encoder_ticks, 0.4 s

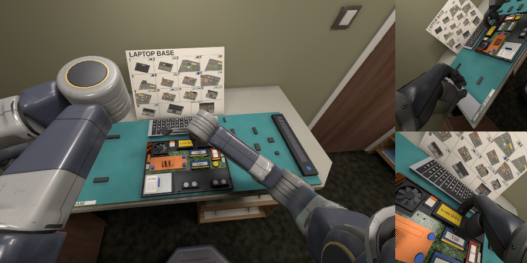R joints 15 44 -60 95 12 -91 49, 519 -32 893, -2 0 -100, 100 0 -2, 38, tips 15 20 124, 24 73 125, 6 73 125, -9 41 60, -21 41 54. L joints -9 102 83 118 -75 -115 -128, 348 357 1041, 0 0 -100, -91 42 0, 7, tips 15 -36 124, 23 -58 125, 6 -58 125, -10 -40 66, -21 -39 59. Torso joints 572. Base. Camera 110 -7 1430, 65 -6 -76, -9 -100 0
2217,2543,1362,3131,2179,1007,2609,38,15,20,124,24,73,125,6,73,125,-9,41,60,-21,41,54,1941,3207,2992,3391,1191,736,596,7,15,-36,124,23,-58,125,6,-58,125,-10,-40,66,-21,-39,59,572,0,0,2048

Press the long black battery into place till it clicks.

2209,2557,1374,3144,2186,983,2609,0,19,59,110,22,52,120,5,53,118,-10,42,56,-21,41,52,1942,3208,2991,3392,1189,734,594,7,15,-36,124,23,-58,125,6,-58,125,-10,-40,65,-21,-39,59,572,0,0,2048
